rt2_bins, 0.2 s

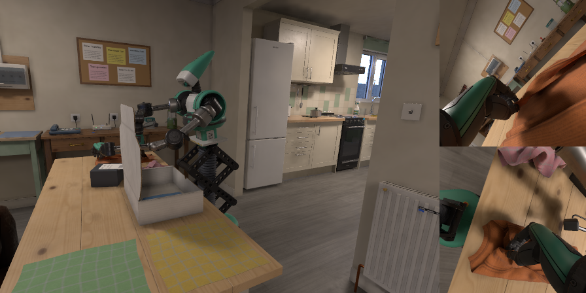R 419 31 839, -20 -59 -79, 24 75 -62, 0, tips 13 40 125, 22 51 126, 4 54 125, -13 51 122, -29 52 110. L 648 -21 831, 29 -59 -75, 0 78 -62, 0, tips 16 -39 125, 21 -55 127, 4 -52 126, -13 -51 122, -28 -52 110. Base. Camera 679 1510 1205, -46 -86 -21, -88 46 3

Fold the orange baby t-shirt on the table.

0 128 127 130 128 128 128 178 127 105 133 129 144 130 128 140 129 128 137 127 129 136 127 128 127 130 128 128 128 176 127 142 129 128 116 128 128 119 128 128 122 128 129 119 127 128 128 128
